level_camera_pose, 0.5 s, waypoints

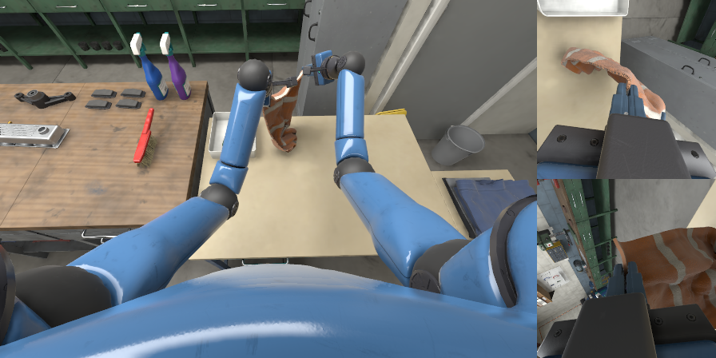R 143 498 737, -41 55 73, 26 84 -48, 7. L -6 495 594, 12 77 63, 8 -64 77, 4. Base. Camera 1616, 0 88 48, 100 0 0
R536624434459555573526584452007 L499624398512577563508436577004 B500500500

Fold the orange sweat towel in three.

R543612428464553577520585451005 L499612398517570569506429571002
